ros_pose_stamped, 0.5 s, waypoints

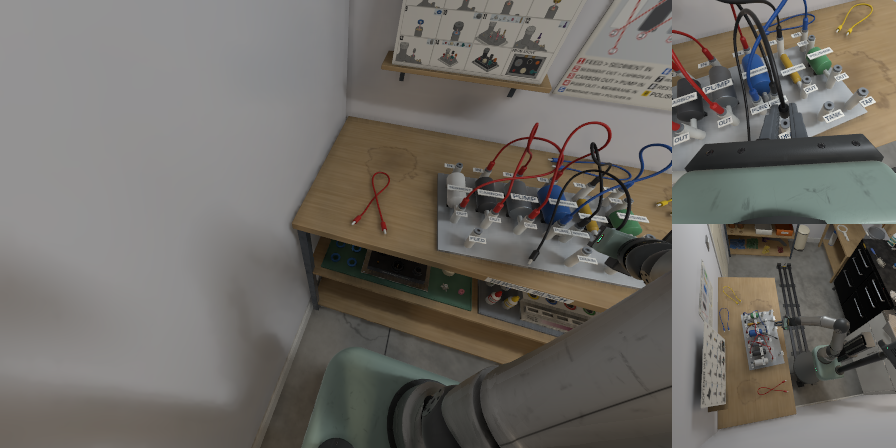R 494 -295 939, 78 -20 -59, -24 -97 1, 14. Base. Camera 2 173 1422, 56 19 -80, 32 -95 0
pose: {position: {x: 0.4940, y: -0.2946, z: 0.9390}, orientation: {x: 0.885, y: -0.105, z: 0.449, w: 0.061}}
gripper: {position: 0.0137}
base: {forward: 0.0000, left: 0.0000, turn_left: 0.000}

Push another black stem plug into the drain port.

pose: {position: {x: 0.4936, y: -0.2938, z: 0.9301}, orientation: {x: 0.885, y: -0.106, z: 0.450, w: 0.061}}
gripper: {position: 0.0000}
base: {forward: -0.0001, left: -0.0002, turn_left: 0.000}
